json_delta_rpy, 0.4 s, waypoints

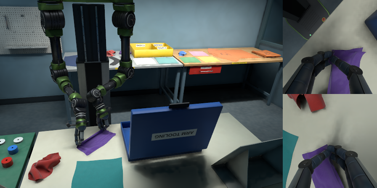R 483 -111 27, 28 -17 -95, -92 -35 -21, 0, tips 0 -6 145, 12 2 146, -12 3 147. L 355 39 25, 1 0 -100, 76 65 0, 0, tips 0 8 145, 12 -4 146, -12 -1 146. Base. Camera 1541 12 864, -87 21 -44, 22 98 3

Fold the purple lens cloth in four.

{"right": {"position": {"x": -2.0, "y": -3.8, "z": -0.8}, "rotation": {"roll": 0.1, "pitch": -0.1, "yaw": -0.7}, "thumb": {"thumb_x": 0.0, "thumb_y": 29.3, "thumb_z": -19.8}, "index": {"index_x": 0.0, "index_y": -22.6, "index_z": -13.5}, "middle": {"middle_x": 0.0, "middle_y": -26.2, "middle_z": -15.5}}, "left": {"position": {"x": -6.1, "y": -2.2, "z": -3.6}, "rotation": {"roll": 0.1, "pitch": 0.5, "yaw": -0.2}, "thumb": {"thumb_x": 0.0, "thumb_y": -29.2, "thumb_z": -18.5}, "index": {"index_x": 0.0, "index_y": 22.6, "index_z": -13.4}, "middle": {"middle_x": 0.0, "middle_y": 23.6, "middle_z": -14.3}}, "base": {"forward": 0.0, "left": 0.5, "turn_left": 0.0}}
